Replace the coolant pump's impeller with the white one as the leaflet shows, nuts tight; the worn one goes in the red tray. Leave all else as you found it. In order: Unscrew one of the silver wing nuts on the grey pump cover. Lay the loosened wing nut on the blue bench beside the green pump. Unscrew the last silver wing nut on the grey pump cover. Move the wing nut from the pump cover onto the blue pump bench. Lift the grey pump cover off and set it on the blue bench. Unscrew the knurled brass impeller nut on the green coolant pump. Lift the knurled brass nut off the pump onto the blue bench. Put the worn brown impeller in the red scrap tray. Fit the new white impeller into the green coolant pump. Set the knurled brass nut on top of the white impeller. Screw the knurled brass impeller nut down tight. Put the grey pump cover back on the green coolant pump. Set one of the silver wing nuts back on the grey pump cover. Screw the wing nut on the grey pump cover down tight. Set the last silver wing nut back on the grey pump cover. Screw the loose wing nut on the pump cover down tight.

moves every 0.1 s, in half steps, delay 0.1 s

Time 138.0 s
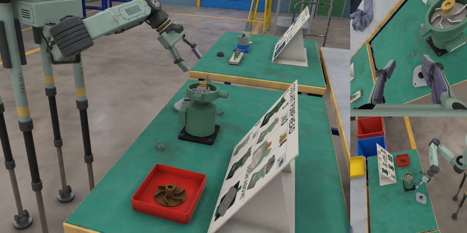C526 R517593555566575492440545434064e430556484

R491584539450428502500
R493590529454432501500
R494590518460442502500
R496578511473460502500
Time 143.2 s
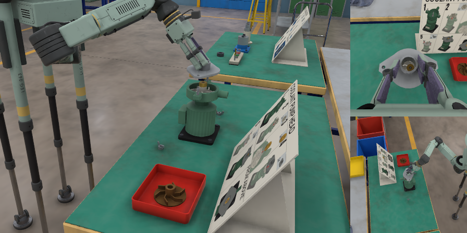C526 R524580514561575477465500406043e417561478

R500518500500500500500
R498506501
R498502501
hold
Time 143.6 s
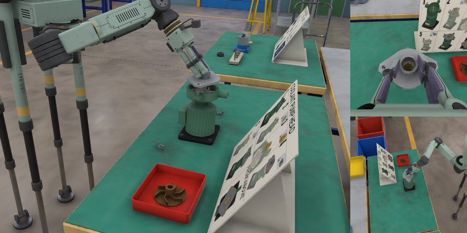C526 R524585513561575476464500407043e416563477

hold
hold
R500500500
R500504500
R500506503
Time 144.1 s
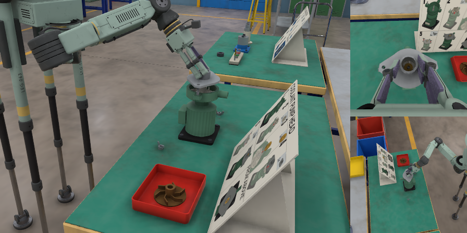C526 R524586514561575476464500407043e416564477

R498508501
R500508500
R500510500
R500510500
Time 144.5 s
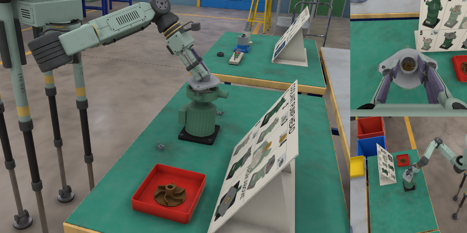C526 R524588514561575476464500407043e416564477

R498508501
R498508501
R500510500
R500510500
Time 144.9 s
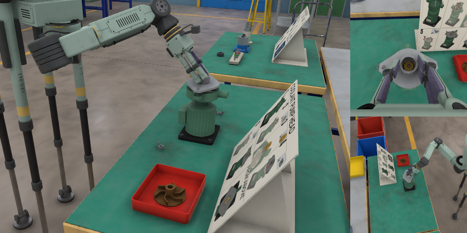C526 R524590514561575476464500407043e416565476

R500510500
R500508500
R500508500
R500508500
